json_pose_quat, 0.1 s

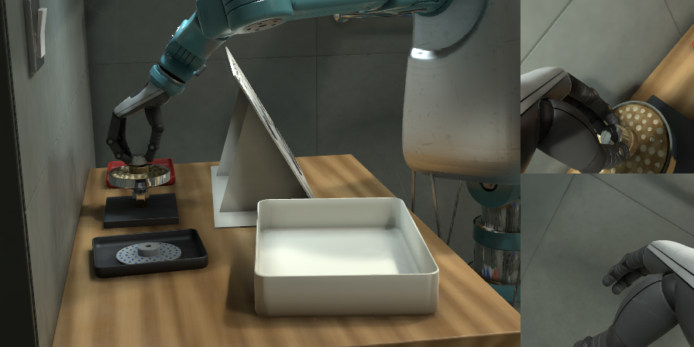R 401 -229 50, 54 1 -84, 78 -38 50, 70, tips 15 4 125, 21 89 125, 4 90 125. L 414 539 112, 0 -1 -100, -69 -72 0, 21, tips 15 -30 124, 21 -65 126, 4 -66 125. Base. Camera -837 1308 465, 74 -62 -26, -65 -76 -2
{"right": {"position": [0.401, -0.229, 0.050], "rotation": [0.152, 0.796, 0.535, 0.239], "gripper": 0.070, "thumb": [0.015, 0.004, 0.125], "index": [0.021, 0.089, 0.125], "middle": [0.004, 0.090, 0.125]}, "left": {"position": [0.414, 0.539, 0.112], "rotation": [0.003, 0.929, -0.371, 0.001], "gripper": 0.021, "thumb": [0.015, -0.030, 0.124], "index": [0.021, -0.065, 0.126], "middle": [0.004, -0.066, 0.125]}, "base": [0.000, 0.000, 0.000]}

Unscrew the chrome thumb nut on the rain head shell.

{"right": {"thumb": [0.015, 0.004, 0.124]}, "left": {"position": [0.414, 0.541, 0.112], "rotation": [0.001, 0.989, -0.147, 0.000], "gripper": 0.006, "thumb": [0.017, -0.045, 0.119], "index": [0.020, -0.054, 0.122], "middle": [0.005, -0.061, 0.123]}}
